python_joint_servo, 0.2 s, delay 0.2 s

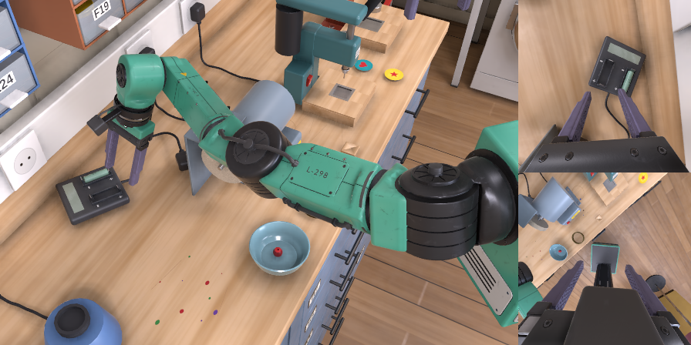R joints 146 5 -102 73 145 -102 68, 390 34 413, 0 0 -100, 0 -100 0, 80. L joints 66 41 -50 33 43 -84 -62, 525 556 65, -1 31 -95, 77 61 19, 51. Torso joints 796. Camera -245 511 866, 64 -19 -75, -29 -96 0
right.servo_j([2.551, 0.092, -1.776, 1.280, 2.531, -1.772, 1.185])
right.gripper.move(0.080)
left.servo_j([1.160, 0.708, -0.875, 0.579, 0.750, -1.469, -1.077])
left.gripper.move(0.051)
torso.move(0.796)

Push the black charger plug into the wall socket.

right.servo_j([2.552, 0.090, -1.775, 1.278, 2.532, -1.773, 1.186])
left.servo_j([1.158, 0.699, -0.694, 0.620, 0.875, -1.682, -0.704])
